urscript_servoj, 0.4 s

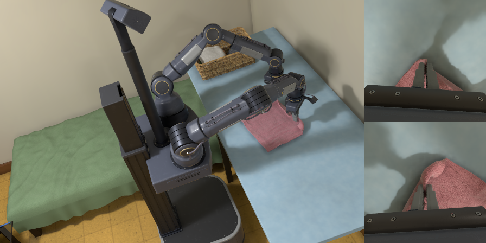R joints 3 64 25 66 -47 66 82, 600 -108 851, 0 0 -100, -74 -67 0, 5. L joints -8 62 10 65 -32 62 71, 596 78 859, 0 0 -100, 66 -75 0, 3. Torso joints 516. Base. Camera 13 -1311 2201, 4 73 -68, 94 -26 -22
servoj([0.0531, 1.1104, 0.4380, 1.1462, -0.8244, 1.1578, 1.4356]) # right
rq_move(244) # right
servoj([-0.1355, 1.0829, 0.1736, 1.1339, -0.5657, 1.0905, 1.2476]) # left
rq_move(247) # left
set_torso([0.516])
set_base([0.000, 0.000, 0.0000])

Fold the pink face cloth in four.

servoj([0.0468, 1.1530, 0.4172, 1.1021, -0.8255, 1.1410, 1.4630]) # right
servoj([-0.1307, 1.1154, 0.1677, 1.1067, -0.5682, 1.0796, 1.2396]) # left
rq_move(246) # left
